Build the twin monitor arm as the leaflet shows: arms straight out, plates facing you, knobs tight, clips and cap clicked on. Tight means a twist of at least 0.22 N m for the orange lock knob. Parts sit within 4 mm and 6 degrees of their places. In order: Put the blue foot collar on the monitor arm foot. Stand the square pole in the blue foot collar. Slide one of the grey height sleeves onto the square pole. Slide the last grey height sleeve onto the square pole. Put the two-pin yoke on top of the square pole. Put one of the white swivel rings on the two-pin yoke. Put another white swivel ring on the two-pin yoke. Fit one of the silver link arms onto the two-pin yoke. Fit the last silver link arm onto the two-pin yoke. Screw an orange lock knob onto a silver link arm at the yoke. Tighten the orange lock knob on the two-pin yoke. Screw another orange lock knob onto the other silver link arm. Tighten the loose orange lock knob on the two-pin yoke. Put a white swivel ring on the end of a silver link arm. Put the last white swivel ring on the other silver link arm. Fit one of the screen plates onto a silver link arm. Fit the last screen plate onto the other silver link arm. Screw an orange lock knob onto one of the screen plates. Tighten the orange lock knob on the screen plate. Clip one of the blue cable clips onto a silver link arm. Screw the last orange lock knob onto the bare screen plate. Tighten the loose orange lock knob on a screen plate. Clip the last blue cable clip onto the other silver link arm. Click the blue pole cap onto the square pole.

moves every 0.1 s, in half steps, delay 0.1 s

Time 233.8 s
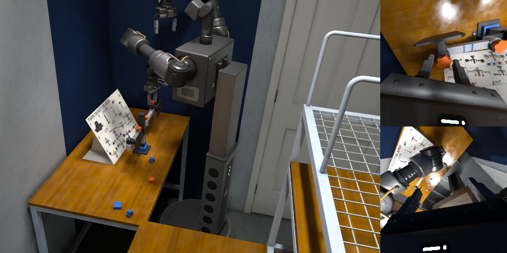C530 R476636739500600500577500564110e530567780 L459750745500600500447500416044e434641705

L500500500500388500500
L498500498500384500500
L500500498500384500500
L500500500500384500500
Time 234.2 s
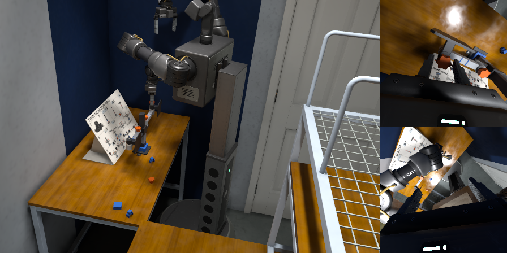C530 R476636739500600500577500564110e530567780 L459750745500600500513500401044e431646703

L500500500500384500500
L500500500500384500500
L500500500500386500500
L500500500500384500500
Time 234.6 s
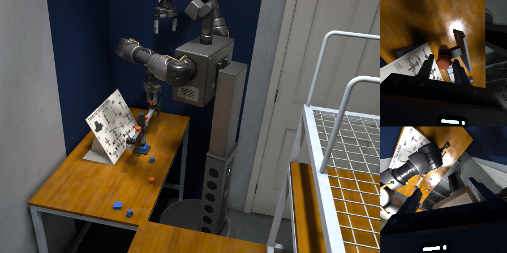C530 R476636739500600500577500564110e530567780 L459750745500600500579500438044e428652700

L500500498500384500500
L500500500500386502500e500506498
L500500500500384502500
L502498500500384500500e502492502
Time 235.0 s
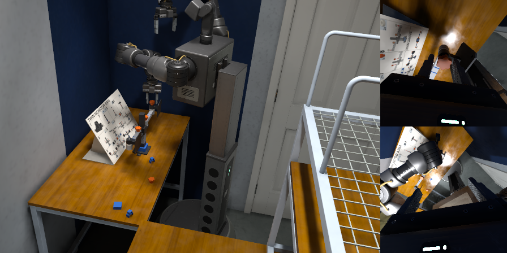C530 R476636739500600500577500564110e530567780 L459750744500600500599500510044e427657699

L502500500500384500500e502498502
L500500500500384500500e502494502
L500500500500384500500e500502500
L500498500500382500500e500504500
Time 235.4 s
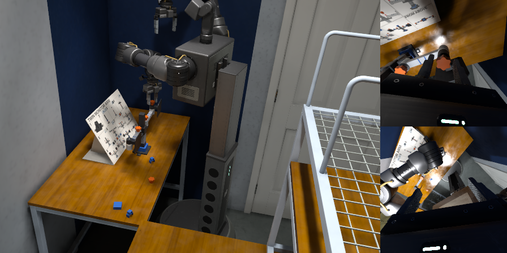C530 R476636739500600500577500564110e530567781 L459750745500600500564500577044e427657699

L500500500500384500500e500494498
L500500500500384500500
L500500498500384500500e500496500
L500498500500384500500e500502500
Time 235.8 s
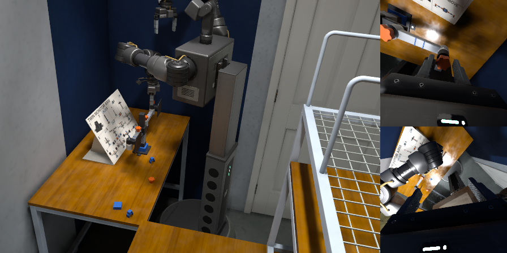C530 R476637739500600500577500564110e530567780 L459750745500600500492500600044e427657699

L500500500500384500500e500496498
L502502500500384498500e500502502
L500500500500384500500e498502496
L500500498500394500500e500496500
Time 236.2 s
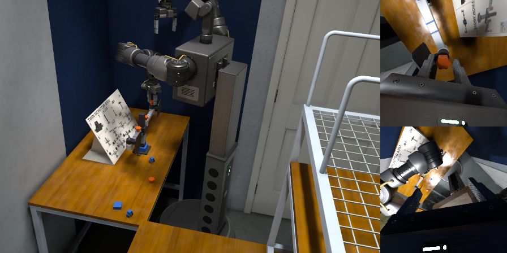C530 R476636739500600500577500564110e530567781 L459750745500600500424500566044e427657699

L500498500500412500500
L500500500500442500460e500496498
L500500500500472500460
L500500500500492500460
